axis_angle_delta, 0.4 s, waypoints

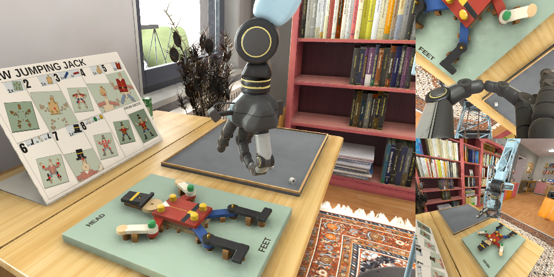R 657 -38 98, 0 -4 -100, 2 -100 4, 0, tips 0 -13 158, 30 116 164, 0 8 160, -30 115 164. Base. Camera 931 579 421, -25 -90 -35, -96 28 -1

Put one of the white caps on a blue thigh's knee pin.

position: -10.3 -12.4 -1.4; rotation: 0.97 0.06 -0.22 0.1; gripper: 1.6; thumb: 0.0 -0.8 0.0; index: 0.0 0.9 -0.7; middle: 0.0 1.1 0.0; ring: 0.0 0.9 -0.7
base: 0.0 0.0 0.0
